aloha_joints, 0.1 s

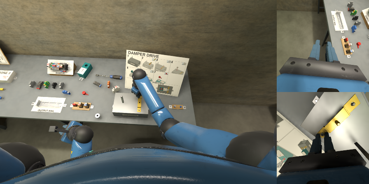R joints -24 18 81 0 -100 -23, 508 -25 97, -1 0 -100, -74 68 1, 14. L joints 0 -38 138 -47 -82 -111, 260 377 204, 26 72 -64, 94 -34 -1, 22. Torso joints 832. Base. Camera 96 -3 881, 49 -2 -87, -4 -100 0
[-0.002, -0.672, 2.415, -0.819, -1.430, -1.931, 0.23, -0.417, 0.322, 1.414, 0.006, -1.740, -0.408, 0.15, 0.832, 0.000, 0.000, 0.000]

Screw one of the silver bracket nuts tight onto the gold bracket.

[-0.003, -0.672, 2.416, -0.819, -1.430, -1.930, 0.23, -0.425, 0.314, 1.426, 0.003, -1.745, -0.895, 0.15, 0.832, 0.000, 0.000, 0.000]
